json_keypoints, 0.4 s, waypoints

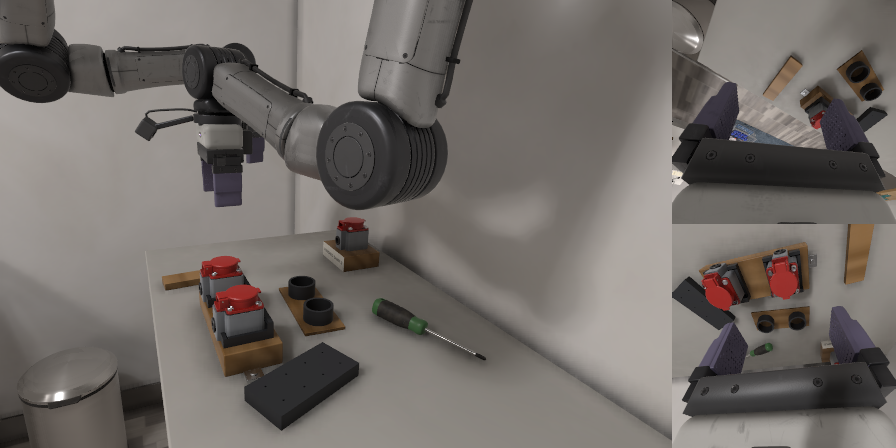R 197 103 218, 0 0 -100, 71 70 0, 94. L 399 200 244, 0 0 -100, -28 -96 0, 94. Base. Camera -353 -271 372, 91 30 -30, 33 -94 4
{"right": {"points": [196.6, 104.0, 338.2, 156.3, 63.5, 218.3, 237.7, 143.4, 218.2]}, "left": {"points": [399.7, 199.9, 363.9, 383.6, 145.4, 244.0, 415.2, 254.6, 243.9]}, "base": [0.0, 0.0, 0.000]}

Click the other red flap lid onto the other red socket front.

{"done": true}
